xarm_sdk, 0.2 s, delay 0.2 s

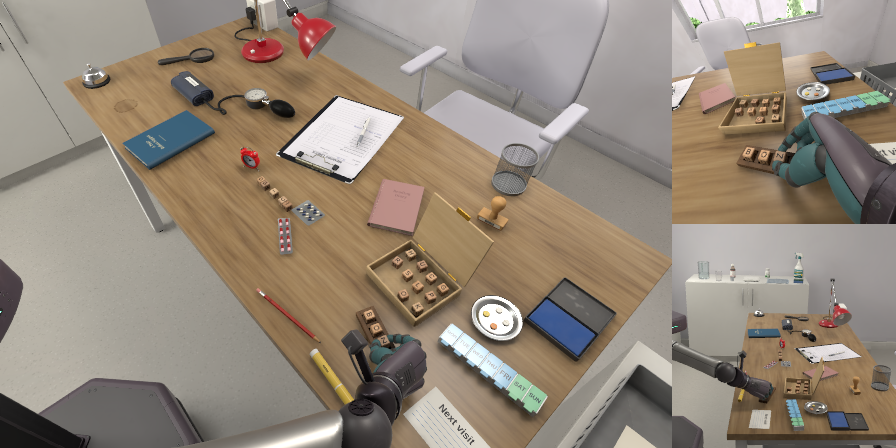R 722 174 31, -29 64 -71, 91 41 0, 6, tips 15 32 124, 16 59 125, 7 45 63, -10 42 56, -22 42 51. Camera 671 -162 747, -6 64 -76, 100 8 -2
arm.set_servo_cartesian([721.9, 174.3, 30.6, -179.7, -44.5, 114.0])
arm.set_gripper_position(49)
arm.move_thumb(14.9, 31.9, 124.3)
arm.move_index(15.6, 59.4, 125.4)
arm.move_middle(6.8, 45.4, 62.8)
arm.move_ring(-10.5, 42.1, 56.2)
arm.move_little(-22.0, 41.6, 50.6)

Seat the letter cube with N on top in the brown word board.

arm.set_servo_cartesian([721.9, 173.6, 25.1, -179.8, -44.5, 114.0])
arm.set_gripper_position(0)
arm.move_thumb(15.9, 47.0, 119.4)
arm.move_index(17.6, 45.2, 120.4)
arm.move_ring(-10.7, 42.3, 56.1)
arm.move_little(-21.6, 41.6, 50.4)
